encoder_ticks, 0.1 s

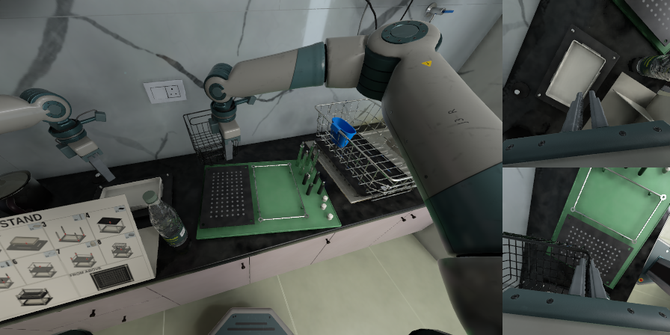R joints 106 5 -106 89 100 -73 148, 612 83 1099, 12 4 -99, -91 -40 -13, 5. L joints 114 69 -122 101 97 -79 -6, 552 498 1056, 0 -1 -100, -58 -82 0, 14. Torso joints 803. Base. Head 0 46. Camera 137 3 1529, 69 0 -72, 0 -100 0
3256,2109,841,3062,3186,1222,3728,5,3345,2834,663,3199,3146,1148,1978,14,803,0,0,2048,2047,2570

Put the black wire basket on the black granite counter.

3258,2080,824,3041,3181,1246,3828,0,3345,2834,663,3200,3146,1149,1979,14,803,0,0,2048,2046,2570
